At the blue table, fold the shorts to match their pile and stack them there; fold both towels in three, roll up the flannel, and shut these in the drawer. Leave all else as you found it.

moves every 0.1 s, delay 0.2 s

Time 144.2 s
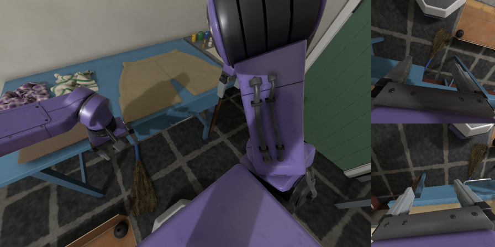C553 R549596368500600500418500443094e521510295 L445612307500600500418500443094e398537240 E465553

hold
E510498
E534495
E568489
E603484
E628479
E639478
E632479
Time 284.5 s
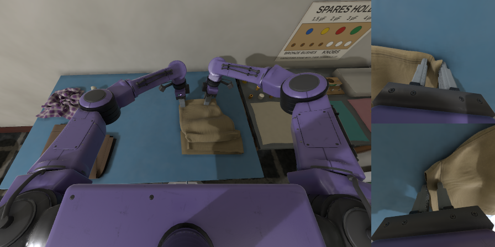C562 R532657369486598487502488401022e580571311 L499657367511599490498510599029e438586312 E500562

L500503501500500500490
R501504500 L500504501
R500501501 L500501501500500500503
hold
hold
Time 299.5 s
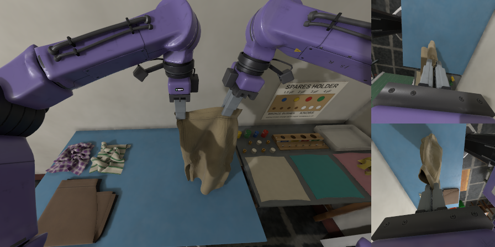C545 R532566328479598499503500400007e604529274 L499568327500600499496501600009e424534293 E500545

R496477485501513507500 L498484500501513508500
R497475483501514508500 L499483499501514508500
R497475483501514508500 L499482499502514508500
R497477485501513508500 L498484500502513508500
R497484490500509506500 L497489501501509506500
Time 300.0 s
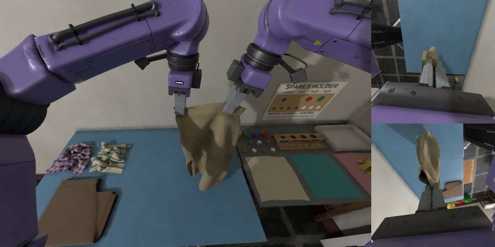C545 R530559324472596504489501401007e607528269 L498563328492600501511500599009e429531292 E500545

hold
hold
L499500501
hold
hold
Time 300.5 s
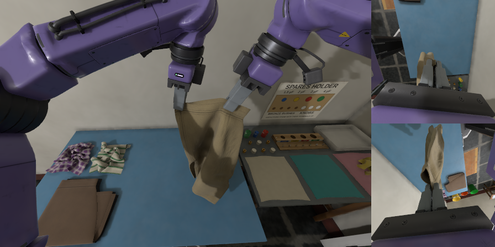C545 R530554321467594507479500402007e609527265 L498559328486599503521500598009e433528290 E500545

R501498499
B500500505
B500500515
B500500530
R498499501 L497500500 B500500544
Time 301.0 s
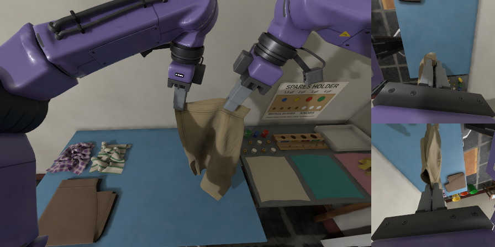C545 R530554321466594507479500402007e609527264 L498559328486599503521500598009e433528291 E500545

B500500556
R497499500 B500500565
L497500499 B500500573
R499499499 L498500499 B500500579
B500500584
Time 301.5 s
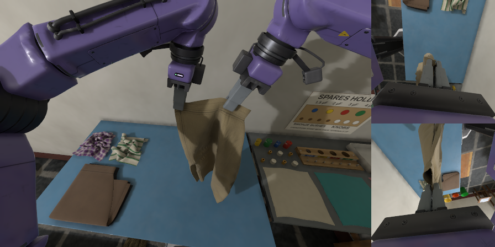C545 R529554321467594507479500402007e610527262 L497559328486599503521500598009e434528292 E500545

B500500585
B500500583
B500500579
B500500573
B500500564
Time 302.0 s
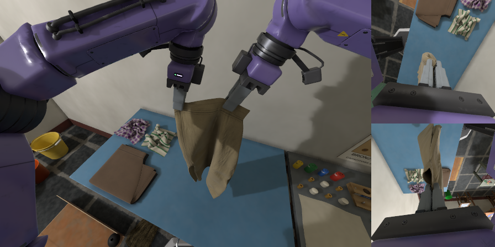C545 R529554321467594507478500402007e610527262 L497559328486599503521500598009e434528292 E500545

B500500554
R502499499 B500500542
L501500500 B500500529
L502500500 B500500514
R503499499 B505500504
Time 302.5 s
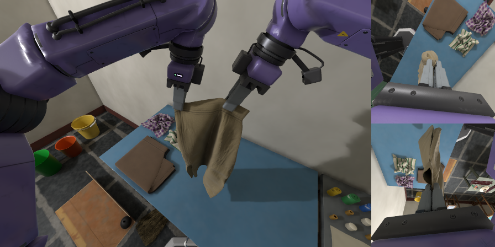C545 R529554321467594507478500402007e610527264 L497559328486599503521500598009e433528291 E500545

B515500500
B522500499
B520500500
hold
hold
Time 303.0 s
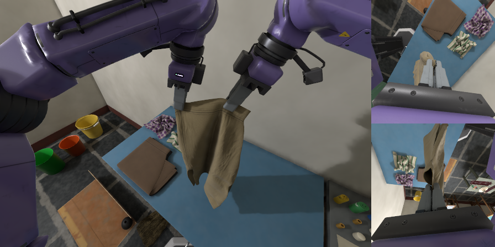C545 R530554321466594508478500402007e609527265 L497559328486599504521499598009e432528290 E500545

hold
hold
hold
R501500504500500500500
hold
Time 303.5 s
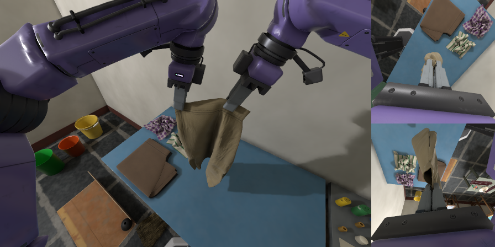C545 R530554321467594508478500402007e609527266 L498559328486599504521499598009e433528292 E500545

hold
hold
hold
hold
hold
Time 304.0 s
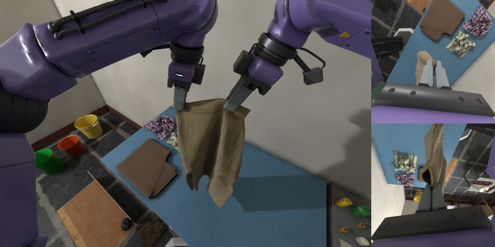C545 R530554321467594508478500402007e609527264 L498559328486599503521500598009e433528290 E500545

R500500502 L500501502
hold
hold
R500499498
hold
